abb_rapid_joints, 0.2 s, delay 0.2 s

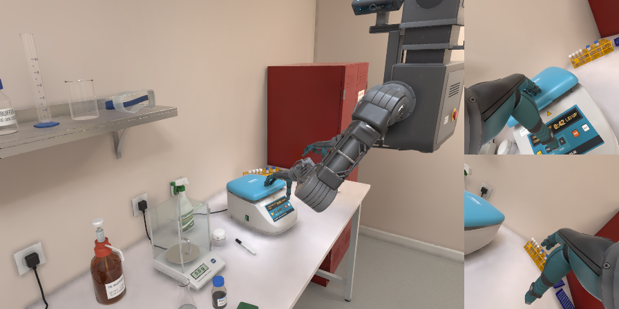R joints -2 40 -25 117 1 -43 40, 520 -209 246, 37 7 -93, 91 16 38, 96, tips 15 -12 123, 24 106 124, 6 106 125, -10 40 66. L joints 19 41 -60 111 -16 -59 73, 500 133 189, 32 -1 -95, -95 4 -32, 96, tips 15 12 123, 21 -105 125, 4 -106 125, -13 -107 122. Torso joints 669. Base. Camera -290 1218 798, 68 -67 -31, -71 -70 -3
T_ROB_R: MoveAbsJ [-2.1,39.6,-25.1,117.2,1.3,-43.2,39.5], vmax, fine, tool0;
T_ROB_R: g_MoveTo 96.0;
T_ROB_R: Set_thumb [15.0,-11.9,123.1];
T_ROB_R: Set_index [24.2,105.8,124.2];
T_ROB_R: Set_middle [6.2,106.4,125.5];
T_ROB_R: Set_ring [-9.8,40.3,66.1];
T_ROB_L: MoveAbsJ [18.9,40.6,-59.7,110.7,-16.1,-58.9,73.0], vmax, fine, tool0;
T_ROB_L: g_MoveTo 96.0;
T_ROB_L: Set_thumb [14.8,12.4,122.9];
T_ROB_L: Set_index [21.0,-104.8,124.5];
T_ROB_L: Set_middle [3.9,-106.3,125.1];
T_ROB_L: Set_ring [-13.0,-106.6,122.1];
Set_torso [668.8];
Set_base [0.0,0.0,0.0];

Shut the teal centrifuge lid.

T_ROB_R: MoveAbsJ [-2.1,39.6,-25.0,117.2,1.3,-43.2,39.5], vmax, fine, tool0;
T_ROB_R: Set_thumb [15.0,-12.4,123.2];
T_ROB_R: Set_index [24.1,105.1,124.4];
T_ROB_R: Set_middle [6.1,106.9,125.5];
T_ROB_R: Set_ring [-9.8,40.3,66.2];
T_ROB_L: MoveAbsJ [17.9,39.8,-59.9,108.5,-17.9,-57.4,74.1], vmax, fine, tool0;
T_ROB_L: Set_thumb [14.8,11.7,123.5];
T_ROB_L: Set_index [21.0,-106.2,124.4];
T_ROB_L: Set_middle [3.9,-105.2,125.1];
T_ROB_L: Set_ring [-13.1,-106.6,122.1];
Set_base [-0.1,0.1,0.0];
